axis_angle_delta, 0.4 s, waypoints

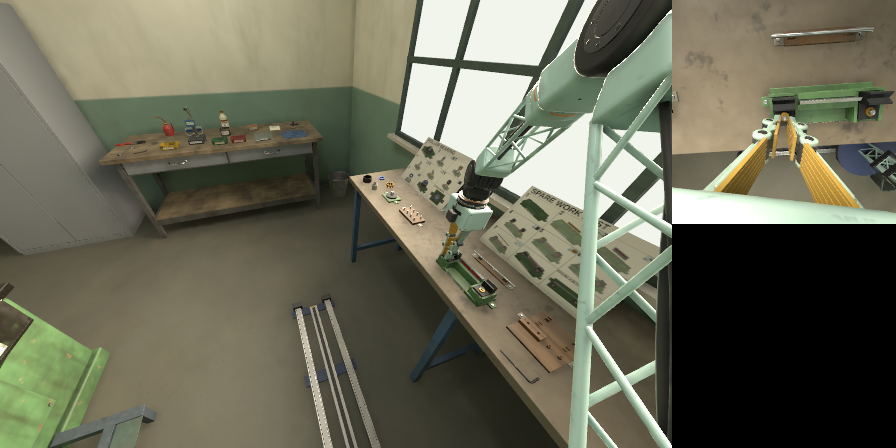R 820 170 78, 0 0 -100, -81 -59 0, 13. Base. Camera 54 252 728, 68 38 -63, 49 -87 0

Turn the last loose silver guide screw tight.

position: -0.4 -0.6 0.0; rotation: 0.00 0.00 1.00 37.3
base: 0.0 0.0 0.0
